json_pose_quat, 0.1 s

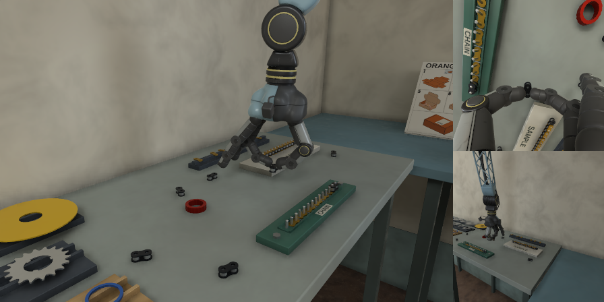R 600 -39 916, 4 1 -100, 95 32 4, 7, tips 0 -18 158, 30 105 172, 0 12 160, -30 103 173. Camera 221 524 1159, 65 -70 -30, -74 -68 0
{"arm": {"position": [0.600, -0.039, 0.916], "rotation": [0.012, 0.583, 0.812, 0.018], "gripper": 0.007, "thumb": [0.000, -0.018, 0.158], "index": [0.030, 0.105, 0.172], "middle": [0.000, 0.012, 0.160], "ring": [-0.030, 0.103, 0.173]}}

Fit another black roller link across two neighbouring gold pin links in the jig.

{"arm": {"position": [0.541, -0.061, 0.916], "rotation": [0.006, 0.640, 0.768, 0.008], "gripper": 0.000, "thumb": [0.000, -0.013, 0.155], "index": [0.030, 0.101, 0.174], "middle": [0.000, 0.005, 0.156], "ring": [-0.030, 0.096, 0.176]}}
